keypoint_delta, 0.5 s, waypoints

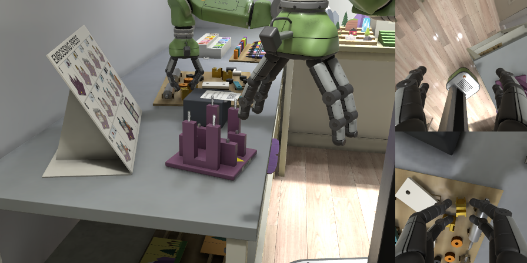R -41 375 1362, 0 100 0, -99 0 -17, 32, tips 18 -24 147, 18 24 147, -18 24 147, -18 -24 147. L 136 211 586, 0 100 0, -75 0 66, 126, tips 18 74 147, 18 -74 147, -18 -74 147, -18 74 147. Base. Camera 1229, 0 36 93, 100 0 0

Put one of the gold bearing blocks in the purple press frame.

R501508499491501500507501502t500508500i500495500m500495500r500505500 L500500500 B500500500
